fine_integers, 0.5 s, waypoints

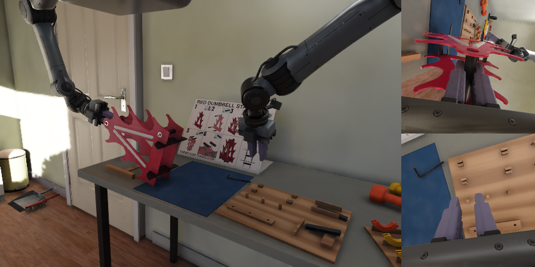R 310 -226 162, 43 3 -90, -12 -99 -9, 23. L 241 336 194, 19 -94 -30, 0 -30 95, 14. Base. Camera -415 -477 400, 82 52 -24, 54 -84 4
31017,-22598,16167,-29957,2093,-6722,2265,24149,33593,19402,18713,1278,1808,1446,0,0,0

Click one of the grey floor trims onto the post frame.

35527,-39780,9055,-29763,3429,-11486,2265,24177,33346,19381,18731,1252,1793,0,4,-3,0
